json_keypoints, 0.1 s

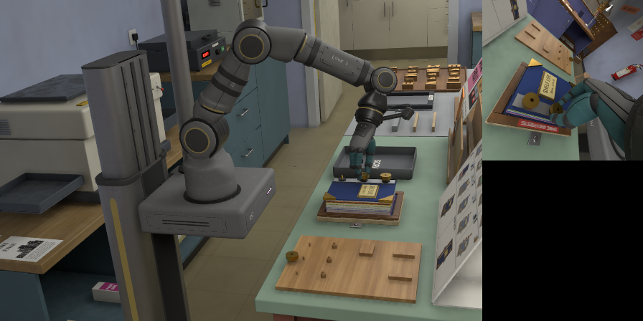R 447 -5 73, 0 1 -100, -41 -91 -1, 9, tips 13 23 105, 13 54 106, 5 36 58. Base. Camera 635 -1274 588, -34 88 -34, 94 32 -10
{"arm": {"points": [446.2, -5.5, 192.8, 452.7, 8.6, 72.9, 440.6, -18.1, 72.7], "thumb": [12.9, 23.4, 104.6], "index": [13.3, 54.4, 105.8], "middle": [5.0, 36.2, 57.5]}, "base": [0.0, 0.0, 0.000]}

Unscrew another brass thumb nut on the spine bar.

{"arm": {"points": [445.8, -4.2, 193.3, 444.4, 5.5, 73.2, 448.5, -14.0, 73.3], "thumb": [14.0, 38.0, 100.5], "index": [15.5, 38.6, 100.9], "middle": [5.0, 36.2, 56.1]}, "base": [0.1, 0.1, 0.000]}
